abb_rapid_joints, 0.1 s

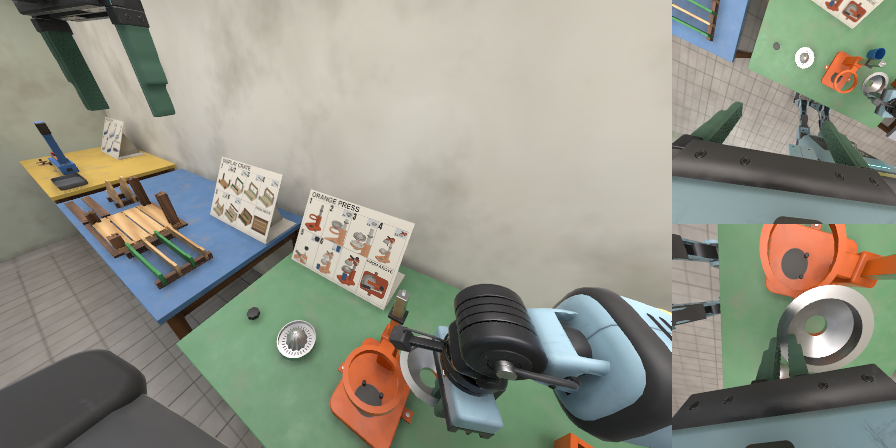R joints 105 28 -88 123 -97 93 -8, 364 -71 219, 1 0 -100, 98 22 1, 12. L joints 15 132 43 90 -44 113 -150, 356 367 624, 1 0 -100, 0 -100 0, 110. Torso joints 441. Base. Camera 176 33 652, 77 31 -56, 38 -93 0
T_ROB_R: MoveAbsJ [104.8,27.6,-87.5,122.8,-96.9,92.7,-7.9], vmax, fine, tool0;
T_ROB_R: g_MoveTo 11.7;
T_ROB_L: MoveAbsJ [14.9,132.1,42.9,90.2,-43.9,113.2,-150.1], vmax, fine, tool0;
T_ROB_L: g_MoveTo 110.0;
Set_torso [441.0];
Set_base [0.0,0.0,0.0];

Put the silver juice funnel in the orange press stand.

T_ROB_R: MoveAbsJ [104.4,22.7,-87.9,125.1,-97.4,93.4,-2.9], vmax, fine, tool0;
T_ROB_R: g_MoveTo 0.0;
T_ROB_L: MoveAbsJ [14.9,132.1,42.9,90.2,-43.9,113.1,-150.1], vmax, fine, tool0;
